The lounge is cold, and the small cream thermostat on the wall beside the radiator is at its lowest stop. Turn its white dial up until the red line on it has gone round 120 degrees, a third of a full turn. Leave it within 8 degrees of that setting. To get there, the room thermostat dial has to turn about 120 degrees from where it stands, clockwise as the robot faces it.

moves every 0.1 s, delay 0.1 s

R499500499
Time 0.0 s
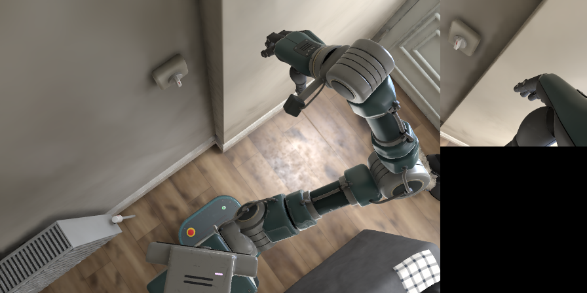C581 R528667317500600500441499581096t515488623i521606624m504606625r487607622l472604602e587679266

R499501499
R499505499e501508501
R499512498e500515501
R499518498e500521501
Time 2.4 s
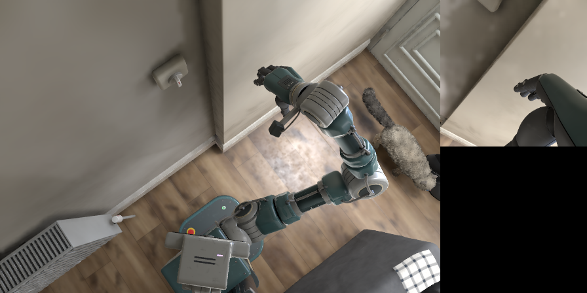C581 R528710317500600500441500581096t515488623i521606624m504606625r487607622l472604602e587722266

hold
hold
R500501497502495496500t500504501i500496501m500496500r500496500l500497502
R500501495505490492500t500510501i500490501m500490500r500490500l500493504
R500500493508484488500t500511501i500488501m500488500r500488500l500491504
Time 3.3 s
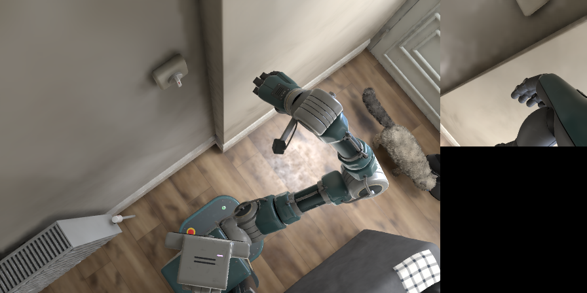C581 R529710314525594522416510554067t515506624i521587626m504588625r488588622l473591608e585719265

R497499492511466471500t500505500i500496500m500495500r500495500l500493501e497486486
R496500494510466471500t500504500i500497500m500497500r500497500l500496500e496485486
R496500495509465470500i500498500e496486486
R494499496508465469500t501511499i500493499m500496499e495485485
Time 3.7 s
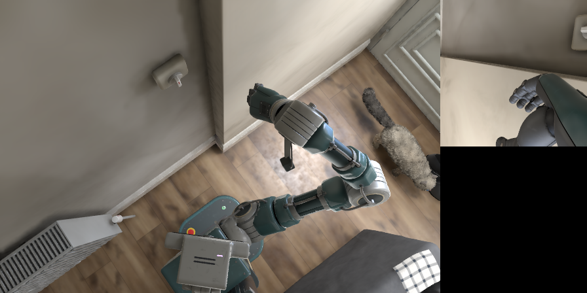C581 R528709313543573553411543514052t515513624i521580626m504581625r488581622l473582609e583712258

R493499497507466469500t500501500i500499500m500499500e495487489
R492499498506467469500i500501500e495492497
R491499499506467468500e495492497
R489499500505467467500i500502500e494490493
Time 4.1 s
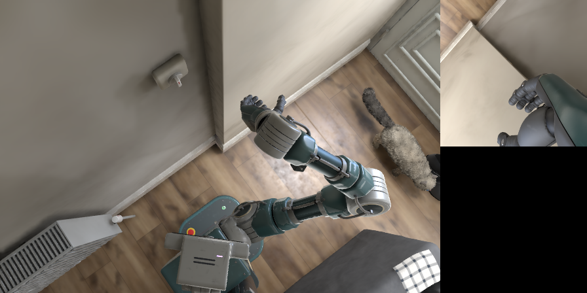C581 R526708313539550577435574485047t515516624i521578625m504579625r488580622l473582609e581708255

R488498500505468467500i500501500e494491496
R486497501504469466500
R484496503504469465500
R480496504505471464500
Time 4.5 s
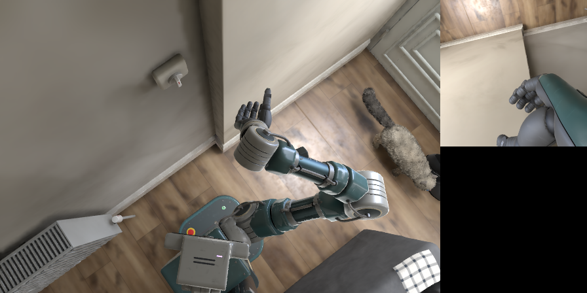C581 R521706314518529594488595473049t515515624i521579625m504579625r488580622l473582609e578703254

R477496504506472463500
R472495504507474462500
R469495503509475461500
R465495500513476462500e485488504
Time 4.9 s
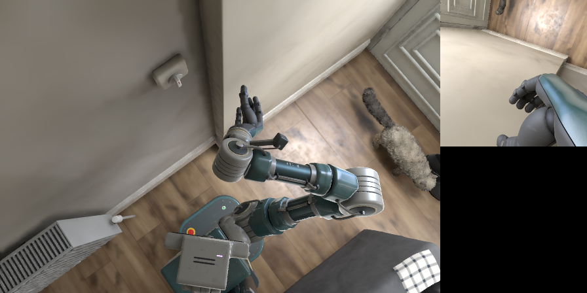C581 R508704317488517598555583492050t515515624i521579625m504579625r488580622l473582609e571696255

R463495496516476463500e488491503
R463494491519476465500
R465494487521477468500
R470494484521479473500
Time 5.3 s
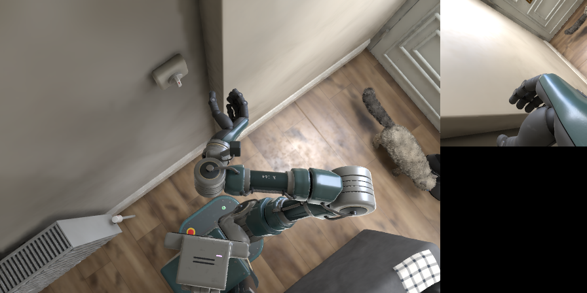C581 R492701315462507592585541532050t515515624i521579625m504579625r488580622l473582609e566692254

R476496484518483478500
R482498486513487484500
R486499489509491489500
R492499494505495494500
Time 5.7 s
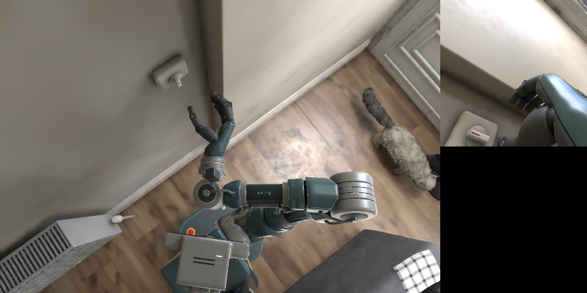C581 R482699308443501582582505557050t515515624i521579625m504579625r488580622l473582609e567692252

hold
R499500499
hold
hold
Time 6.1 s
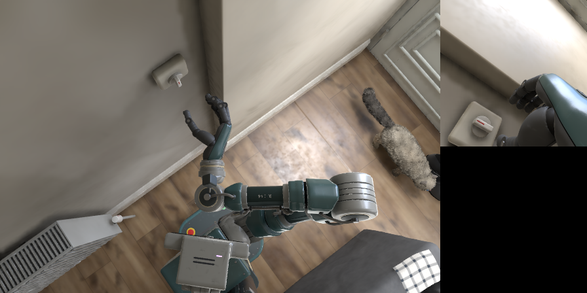C581 R481699308441500581581501559050t515515624i521579625m504579625r488580622l473582609e567692252

hold
hold
R499500498
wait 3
R493497505t500505500i500495500m500495500r500495500l500494500e496499508
R487494511e491498517
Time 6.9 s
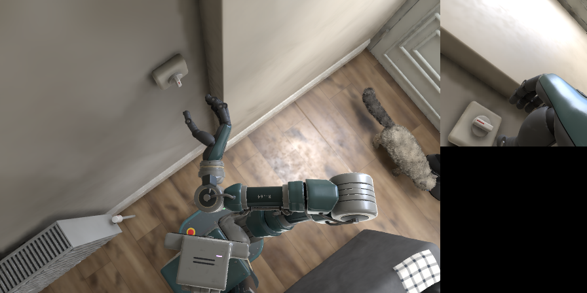C581 R480699308441500581581501559048t515515624i521578625m504578625r488579622l472581609e566692253

R482493516500499500500t500505500i500495500m500495500r500495500l500494500e487498524
R481493518t500504500i500495500m500495500r500495500l500494500e486497521
R483495518t500504500i500495500m500495500r500495500l500494500
R485497516t500504500i500495500m500495500r500495500l500495500
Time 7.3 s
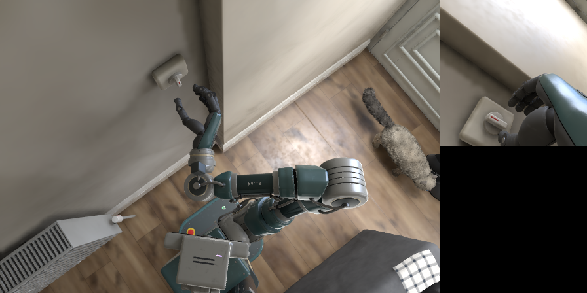C581 R474696315440501580580501560037t515520624i521572625m504572625r488573622l472573609e562690260

R488499512t500504500i500495500m500495500r500495500l500495500
R492499508t500504500i500495500m500495500r500495500l500495500
R495500504t500504500i500495500m500495500r500495500l500495500e498502509
R497499501t500505500i500495500m500495500r500495500l500495500e500505512
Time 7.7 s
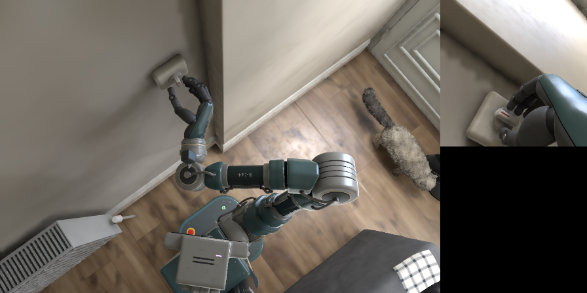C581 R469696320440500580580501560024t515526625i521565625m504565625r488566622l472566609e556688263

R499499500t500505500i500495500m500495500r500495500l500495500e501506512
Rt500505500i500495500m500495500r500495500l500495500e502506509
Rt500505500i500495500m500495500r500495500l500495500
R499500498t499505500i500494500m500495500r500495500l500495500
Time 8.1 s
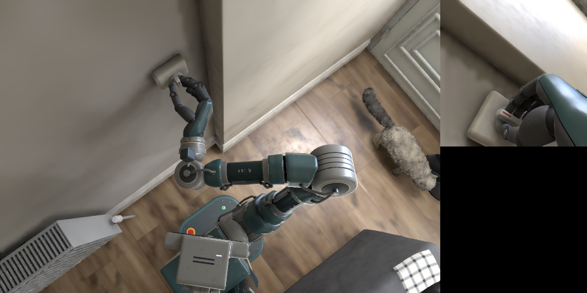C581 R469696321440500580580501560013t516531625i521560626m504560626r488560622l472560609e556690267

Rt499505500i500499500m500500499r500495500l500495500
Rt500505500m500501499r500494500l500495500
Rt500506500r500494500
Rt501509497i500491498m500494499
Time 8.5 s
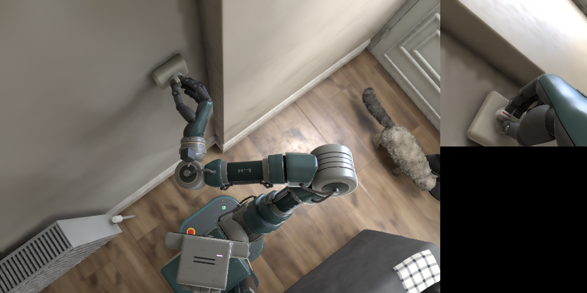C581 R469696321440500580580501560009t515537625i521560626m504561626r488553622l472554609e556690267

Rt502517493i499484495m500490497
Rt503525488i499479492m500488495
Ri498481492
Rt503527488m501490496r500499500l501499500
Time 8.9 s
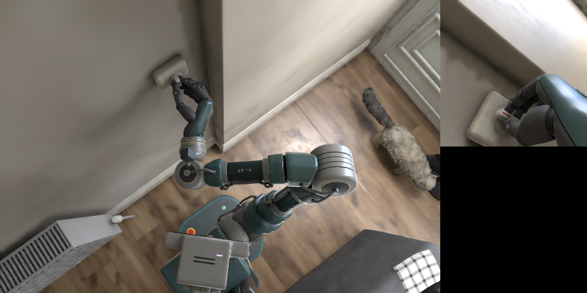C581 R469696321440500580580501560005t515538624i522557626m503558625r488551622l472553609e556690267

hold
Rt503526488i500481492
hold
R499500498500500501500
R499500498497500504500
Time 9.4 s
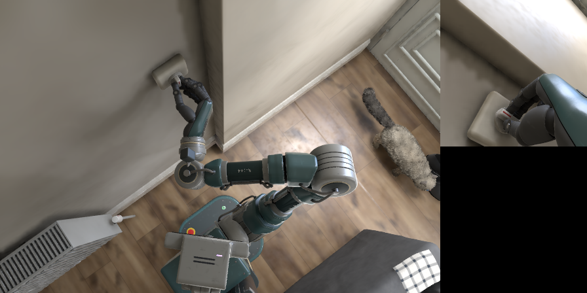C581 R469696321440500580580501560005t515538624i520558626m504558626r488550622l473552609e556690267

R499500498494500508500
R499500498490500513500
R499500498487500518500
R499499498483500523500e506509511
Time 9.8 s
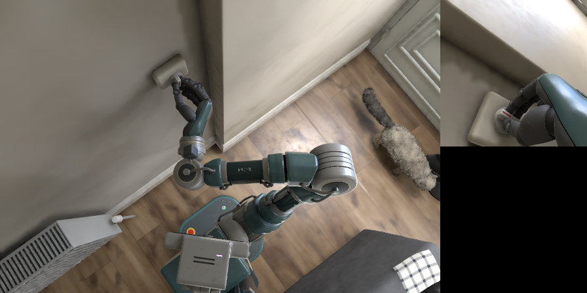C581 R469696321441500580579519558005t515538624i520558626m504558626r488550622l473552609e556690268

R499500498480499527500
R499500498479499529500
R499500498478500529500
R498500498478500529500
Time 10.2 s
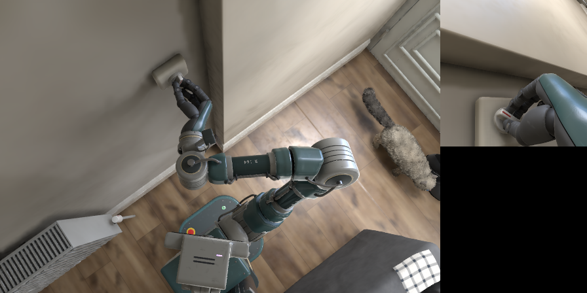C581 R469696321440500580562563547005t515538624i520558626m504558626r488550622l473552609e559695272

R498500498478500529500
R499500498479500529500t501526488e512519515
R499500498479500529500
R499500498478500529500
